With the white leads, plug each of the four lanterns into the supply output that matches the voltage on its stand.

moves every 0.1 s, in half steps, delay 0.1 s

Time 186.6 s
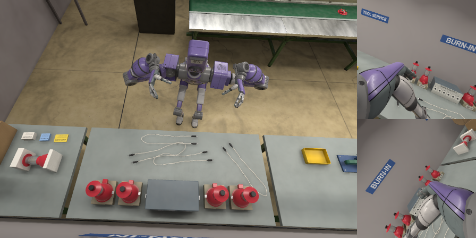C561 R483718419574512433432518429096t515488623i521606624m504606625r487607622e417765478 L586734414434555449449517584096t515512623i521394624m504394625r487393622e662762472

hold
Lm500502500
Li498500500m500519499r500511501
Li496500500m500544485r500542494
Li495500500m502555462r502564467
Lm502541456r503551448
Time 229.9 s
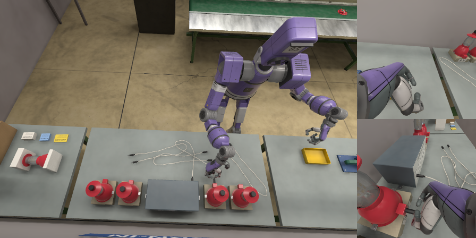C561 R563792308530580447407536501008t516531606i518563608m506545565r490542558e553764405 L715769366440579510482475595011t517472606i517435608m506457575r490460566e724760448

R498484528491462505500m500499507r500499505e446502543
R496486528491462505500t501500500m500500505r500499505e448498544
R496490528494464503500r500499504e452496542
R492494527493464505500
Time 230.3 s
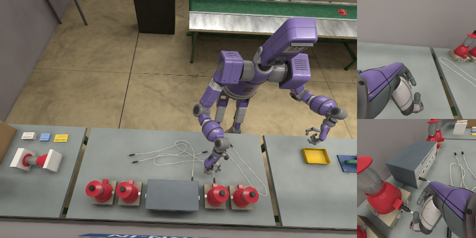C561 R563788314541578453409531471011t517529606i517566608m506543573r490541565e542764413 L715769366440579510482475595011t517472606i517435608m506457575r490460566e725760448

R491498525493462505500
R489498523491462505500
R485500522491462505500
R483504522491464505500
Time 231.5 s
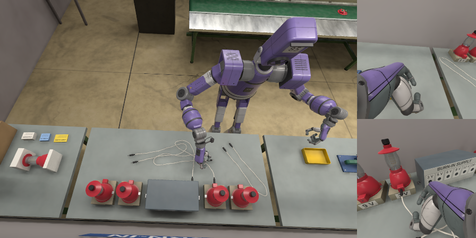C561 R554792329559578480453513413011t517529606i517566608m506543574r490540566e515747433 L715769366440579510482475595011t517472606i517435608m506457575r490460566e725760448

R481510520491462505500
R483512520491462505500
R486514518493464505500
R489518519493464505500
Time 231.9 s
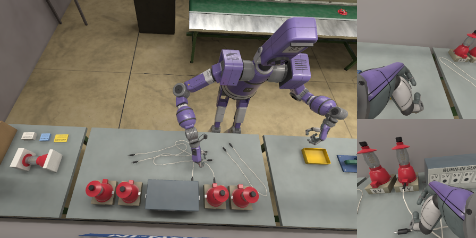C561 R550794334560580491477506403011t517529606i517566608m506543574r490540566e511740433 L715769366440579510482475595011t517472606i517435608m506457575r490460566e724760448

R498526516493464505500
R508532513493468505500
R515532508494474503500
R518528504496482501500
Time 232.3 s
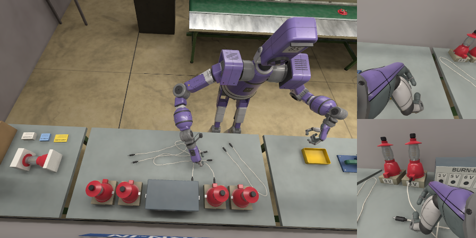C561 R550800337558582501500501400011t517529606i517566608m506544574r490540566e513744432 L715769366440579510482475595011t517472606i517435608m506457575r490460566e724760448

R512516502498490502500
hold
hold
R510508501
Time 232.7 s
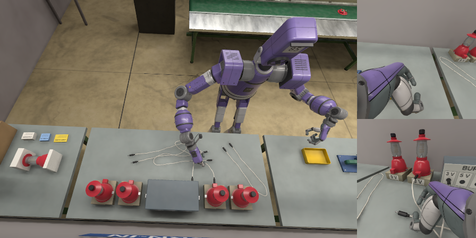C561 R552802337557582503506500400011t517529606i517566608m506543574r490540566e514745431 L715769366440579510482475595011t517472606i517435608m506457575r490460566e725760448

R522518501
R534528502
R538530503500502500500
R534530502
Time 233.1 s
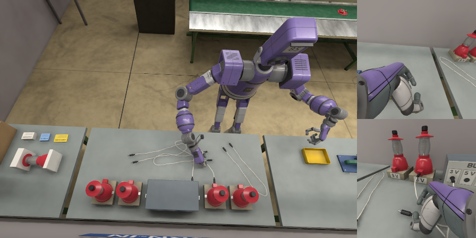C561 R557806338557582503506500400011t517529606i517566608m506544574r490540566e517748431 L715769366440579510482475595011t517472606i517435608m506457575r490460566e725760448

R528530504
R518524500
R512520502
hold
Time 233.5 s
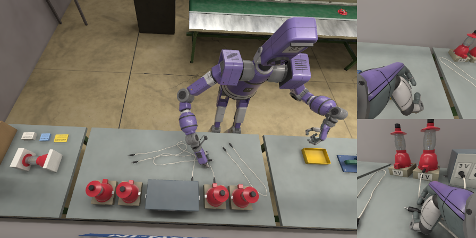C561 R562812338557582503505500400011t517529606i517566608m506544574r490540566e519752430 L715769366440579510482475595011t517472606i517435608m506457575r490460566e725760448

Ri500499499
hold
Ri500498499
hold
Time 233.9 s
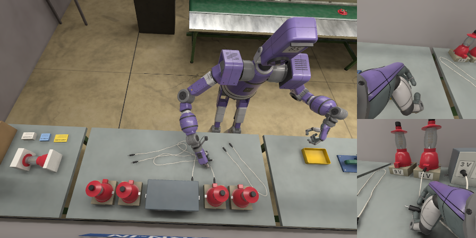C561 R562812338557582503505500400011t517528606i517566607m506544574r490540566e520752430 L715769366440579510482475595011t517472606i517435608m506457575r490460566e725760448

Ri500498500
Rt500503500i500497500
Rt500505500i501495500
hold
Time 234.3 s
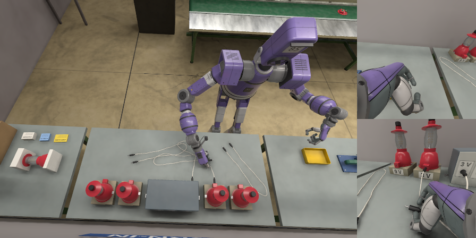C561 R562812338557582503506500400010t517530606i517565608m506544574r490540566e520752430 L715769366440579510482475595011t517472606i517435608m506457575r490460566e724760448

Ri501495500
Ri500495500
Rt500501500i500495500
Rt500502500i500494500
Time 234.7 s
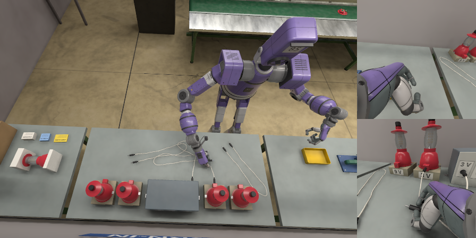C561 R562812338557582503505500400004t518533606i518561609m506544574r490540566e520752430 L715769366440579510482475595011t517472606i517435608m506457575r490460566e724760448

Rt500497500i501494499
Ri501494499
Rt500499500i500498499
Rt501504498i501496497m500500499r500500499
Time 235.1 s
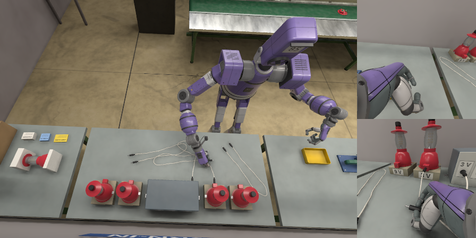C561 R562812338557582503505500400004t517531606i519556609m506544574r490540566e520752430 L715769366440579510482475595011t517472606i517435608m506457575r490460566e724760448

Rt501508497i501494496m500500497r500500497
R500500500t501509496i502492495
R500484500502504498500i501493496m500500497r500500497
R496466499502508498500i501492496m500500497r500500497
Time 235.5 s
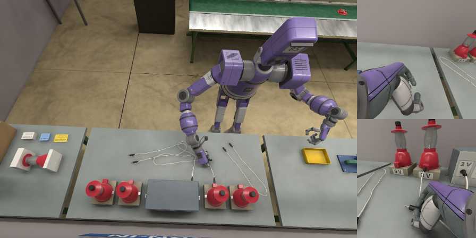C561 R562812338557582503505500400001t518534606i519556608m506544571r490541563e519751430 L715769366440579510482475595011t517472606i517435608m506457575r490460566e725760448

R488452498502518496500t500505498i501494498m500500497
R478448495505528495500t500503499i501496498m500500497r500500497
R471456494509534495500t500504499i501495498m500500497
R467464494509538495500m500500497r500501498
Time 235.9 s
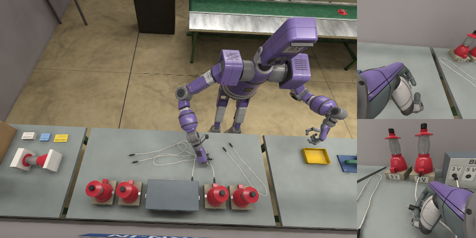C561 R559803337559581497491503400001t518534606i519556608m507544567r490541560e514745433 L715769366440579510482475595011t517472606i517435608m506457575r490460566e725760448

R467474494509538493500t500505498i501494497r500501498
R465476493507538493500t500504498i501495497m500501498
R465478493509538493500m500501499r500501499e496496516
R467478494509538495500e498500512
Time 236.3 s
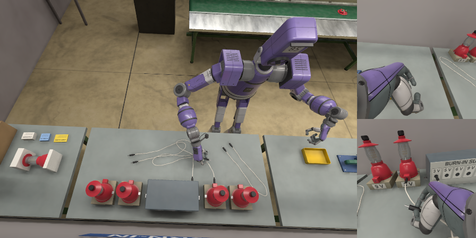C561 R552797336560579486465510407001t518534607i519556608m507544564r490542558e512744437 L715769366440579510482475595011t517472606i517435608m506457575r490460566e725760448

R465480493509538495500m500500501
R465484493509538495500
R465486493509538493500
R465488491507538493500
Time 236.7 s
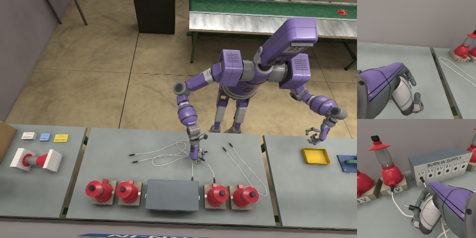C561 R545793334558578475442517420001t518534606i519556608m507545565r490542557e513746439 L715769366440579510482475595011t517472606i517435608m506457575r490460566e725760448

R465492493507538495500
R465496493509538495500
R463500493509538495500
R463502491509538495500
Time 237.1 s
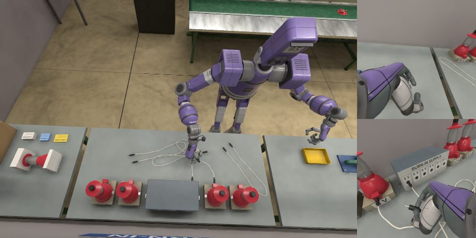C561 R537792332553577464424524440001t518534606i519556608m507545565r490542557e516749439 L715769366440579510482475595011t517472606i517435608m506457575r490460566e725760448

R465506491509538495500
R463506491509538495500
R463510491509538495500
R463512491509538495500
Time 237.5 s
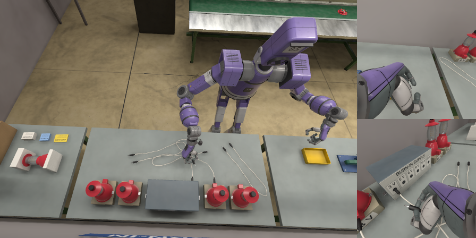C561 R529793330545577455412530464001t518534606i519556608m507545565r490542557e520753435 L715769366440579510482475595011t517472606i517435608m506457575r490460566e725760448

R465514487509538495500
R466514481509536495500
R467516472509536495500e523508451
R475518462507534495500
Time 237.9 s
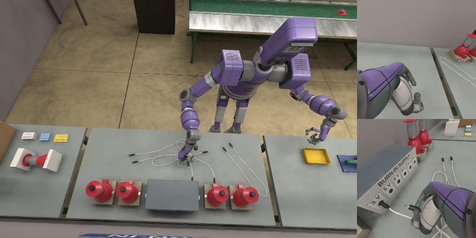C561 R522796327535579449407536490001t518534606i519556608m507545565r490542557e525756428 L715769366440579510482475595011t517472606i517435608m506457575r490460566e725760448

R487516460504526497500
R497514463504516499500t500505498
R499506478
R499502492
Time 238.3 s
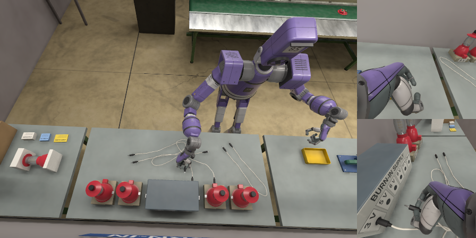C561 R519799319529580447408538506001t518534607i519556608m507545565r490542557e530757418 L715769366440579510482475595011t517472606i517435608m506457575r490460566e725760448

hold
R500500500
R500500498
R499502490504500501500
R498502482506498501500
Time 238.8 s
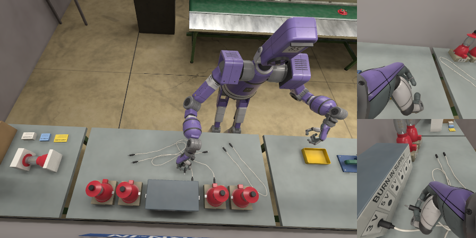C561 R519799318529580447408538507001t518534607i519556608m507545565r490542557e530757417 L715769366440579510482475595011t517472606i517435608m506457575r490460566e724760448

R500502470508496499500
R501502462510494499500
R501500464
R500500472
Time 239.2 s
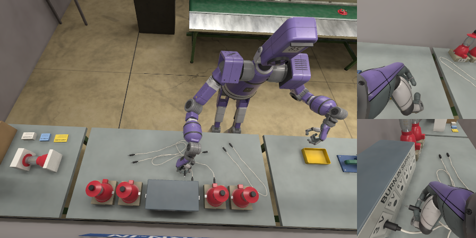C561 R519800312530583453407537506001t518534607i519556608m507545565r490542557e533754408 L715769366440579510482475595011t517472606i517435608m506457575r490460566e724760448

R498500482
R498498486
R500500488
R500500488
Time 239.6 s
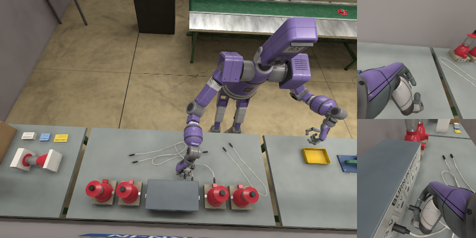C561 R518800308530583453407537506001t518534607i519556608m507545565r490542557e534753404 L715769366440579510482475595011t517472606i517435608m506457575r490460566e724760448

R499500490
R499500492
hold
hold
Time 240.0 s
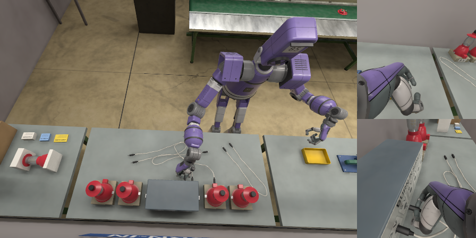C561 R518800306530583453407537506001t517534606i519556608m507545565r490542557e535752403 L715769366440579510482475595011t517472606i517435608m506457575r490460566e724760448

Rt501505498
Rt501506498i501494497m500500499
R500500498t501507497i501493496m500500498r500501499
Rt501508496i501492495
Rt502513493i502487492m499500500
Rt503520488i504482487m500500501r500499500
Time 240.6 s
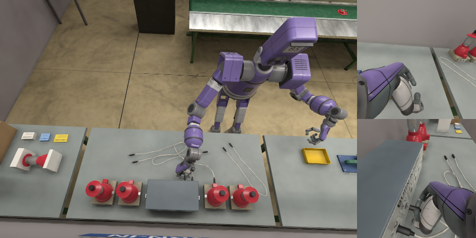C561 R518800306530583453407537506001t517534606i518556608m507545563r490543556e535752403 L715769366440579510482475595011t517472606i517435608m506457575r490460566e724760448

R501500494502500500500t504524485i505478483
R503500490t504526482i504476480m500500499
R502500488502504500500t505523485i505477482r500501499
R501500490502506500500t505525482i506475479
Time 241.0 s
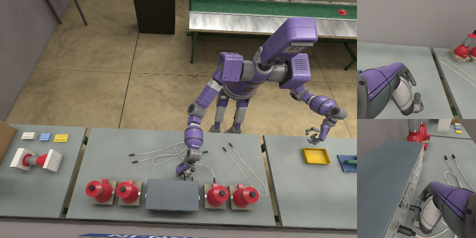C561 R518800305530583454407537507000t517535606i519556609m506545564r490542557e536752401 L715769366440579510482475595011t517472606i517435608m506457575r490460566e724760448

R502498488502508500500t506527480i507474477
R502500486502508500500
R500498484502508500500i507473476
R501498480502506500500
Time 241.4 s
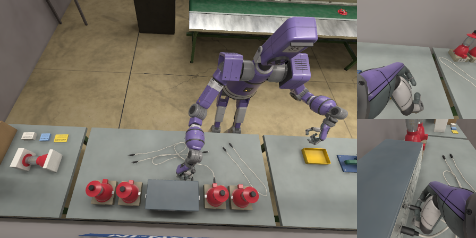C561 R519800304527584454408537512000t516536606i518557609m506545563r490543556e538751398 L715769366440579510482475595011t517472606i517435608m506457575r490460566e725760448

R501498478504506501500
R500500482504508499500
R501500480
R501500480
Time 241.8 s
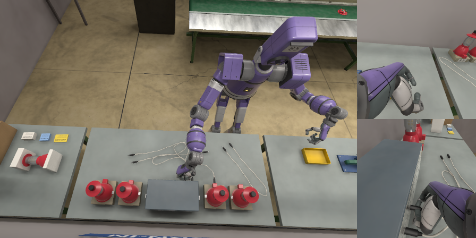C561 R519799303525585454409537518000t515536605i518557609m506545563r490543556e540749395 L715769366440579509482475595011t517472606i517435608m506457575r490460566e725760448

hold
hold
R499502490496492501500
R498504498494486501500
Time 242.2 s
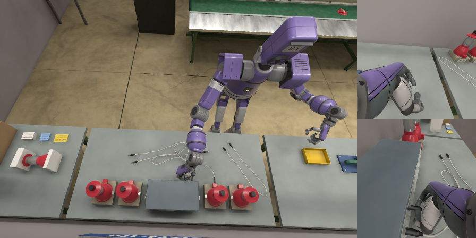C561 R519799303526585454408537516000t515537605i518557609m506545563r490543556e539749396 L715769366440579509482475595011t517472606i517435608m506457575r490460566e724760448

R498504504494484499500
R497504506496490499500
R500504502
R499504496
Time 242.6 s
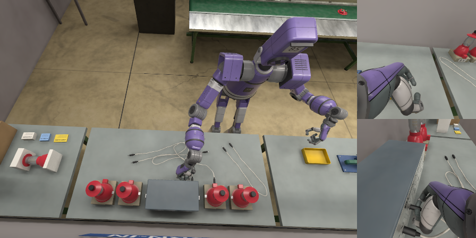C561 R519799303529583453407537508000t517536606i518557609m506545563r490543556e537751399 L715769366440579510482475595011t517472606i517435608m506457575r490460566e724760448

Rt505526480i507473477
hold
R499502496
hold
Rt503521486i505478484
Rt501508496i502491496
R496498499t500499500i500501500
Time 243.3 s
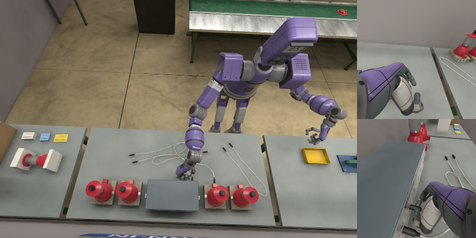C561 R518799303529584453407537508000t516536606i518557609m506545563r490543556e537751399 L715769366440579510482475595011t517472606i517435608m506457575r490460566e724760448

R493484507t500499500
R489470519500498498500t500498500i499503500
R487458539498492500500t500497500i499503500e458500545
R492454559496482501500t500493501i499507499m500499504r500498504
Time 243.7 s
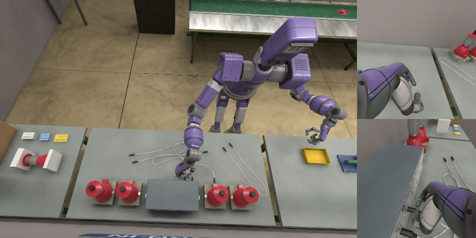C561 R517794307530583453407537506003t516534606i518559609m506545563r490543556e533751404 L715769366440579510482475595011t517472606i517435608m506457575r490460566e724760448

R507456568494472503500t501494500i499507499m500500506r500497506
R529464568492466503500m500500506r500497507
R562480552492462503500t501499500m500500506r500499506
R586492535492462503500i500500499m500499505r500500504
